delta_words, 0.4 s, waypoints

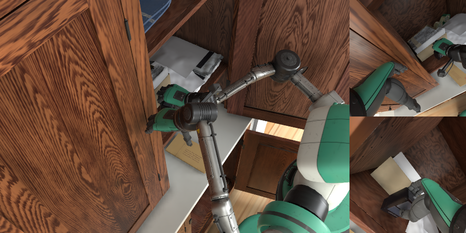R -87 1033 799, -29 87 40, -83 -43 36, 40, tips 15 15 124, 22 68 125, 4 72 125, -13 77 121, -27 74 110. L -54 835 538, 0 100 0, 82 0 -57, 96, tips 15 12 123, 21 -106 124, 4 -106 125, -13 -107 122, -28 -104 102. Camera 1423, -5 81 58, 100 6 0

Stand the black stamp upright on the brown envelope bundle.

R right 78 up 1 near 44 cw 10 tipright 1 close 15t501519497i499489497m500495499r500500500l501500500 L right 1 near 1 tipaway 0
